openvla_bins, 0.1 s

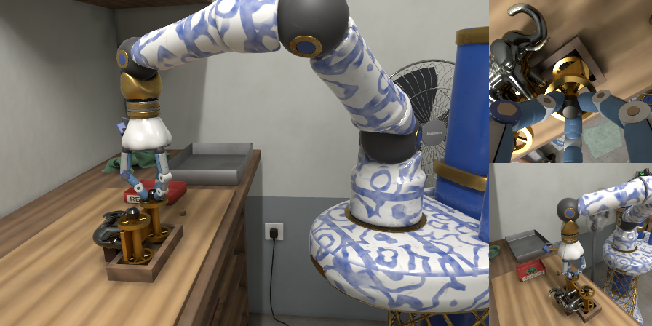R -180 56 726, 3 96 27, 96 -11 26, 14, tips 0 -15 147, 12 9 146, -11 10 146. Base. Camera 378, -3 -96 -28

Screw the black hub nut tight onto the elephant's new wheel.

128 128 128 128 133 129 35 128 129 127 128 128 128 127 127 128 128 128 128
